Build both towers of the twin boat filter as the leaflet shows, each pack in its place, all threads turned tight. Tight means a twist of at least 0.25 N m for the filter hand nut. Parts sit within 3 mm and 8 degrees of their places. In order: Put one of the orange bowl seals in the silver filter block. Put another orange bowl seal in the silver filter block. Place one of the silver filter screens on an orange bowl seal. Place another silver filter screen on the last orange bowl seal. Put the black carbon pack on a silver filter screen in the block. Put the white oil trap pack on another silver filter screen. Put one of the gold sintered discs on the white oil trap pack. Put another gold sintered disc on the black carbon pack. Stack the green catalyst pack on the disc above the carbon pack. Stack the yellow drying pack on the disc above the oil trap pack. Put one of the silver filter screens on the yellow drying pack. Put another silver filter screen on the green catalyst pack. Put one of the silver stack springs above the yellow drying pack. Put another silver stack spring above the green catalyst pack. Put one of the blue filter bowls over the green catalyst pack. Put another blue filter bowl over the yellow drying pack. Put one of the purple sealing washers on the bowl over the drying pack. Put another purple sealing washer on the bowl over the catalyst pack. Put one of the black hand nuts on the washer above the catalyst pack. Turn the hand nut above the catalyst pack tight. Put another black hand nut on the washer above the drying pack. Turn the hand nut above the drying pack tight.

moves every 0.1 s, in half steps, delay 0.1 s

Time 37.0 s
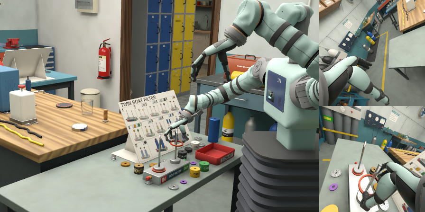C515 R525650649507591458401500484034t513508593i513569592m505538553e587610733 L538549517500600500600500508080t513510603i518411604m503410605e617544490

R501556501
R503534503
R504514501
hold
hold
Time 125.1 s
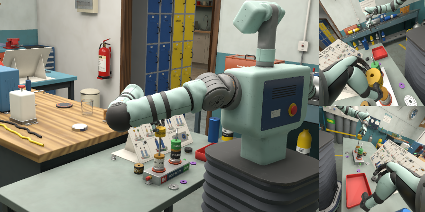C515 R593623705506591458401500487036t513506594i513573595m505537562e676593693 L507627626539591483459500409024t513486591i514436591m505462553e473588541

L498568499
L500578497t501493498i501508498
L501564498t500491498i501509497
L501542498t500489498i501511497
L500520497t500488497i501513496
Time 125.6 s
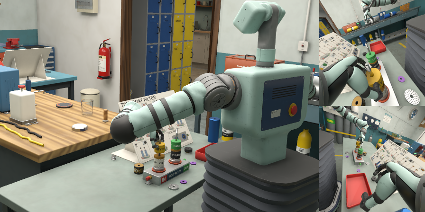C515 R593623705506591458401500487036t513506594i513573595m505537562e676593693 L507645626539590483459500409024t514486591i514436591m505462553e477599541

Lt500492498i501508498
L501498498t500495499i501506499
hold
Lt500496499i501505499
L500496497t500498500i500502500
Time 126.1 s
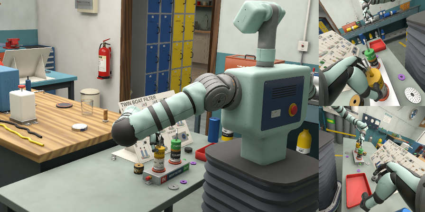C515 R593623705506591458401500487036t513506594i513573595m505537562e676593693 L507648626539591483459500409024t513486591i513436591m505462553e477600541

L500494497t500501500i500499500
L501492498
L500488500t500502500i500499500e502504501
L489476504t499503500i499498500
L474464507t499505502i499494502m500500501
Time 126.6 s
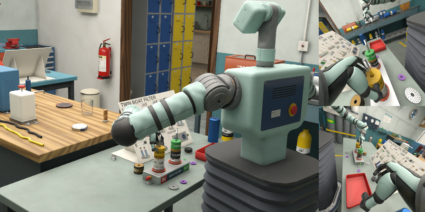C515 R593623705506591458401500487036t513506594i513573595m505537562e676593693 L507647626538591483459500409027t513488591i513434592m505462553e477600541

L452460502502500501500t500506503i500494503m500501505
L438464490502500504500t500504503m500500505
L453478451502500507500i500499501m500500505
L480494414502500507500m500500505
L516508405503500505500
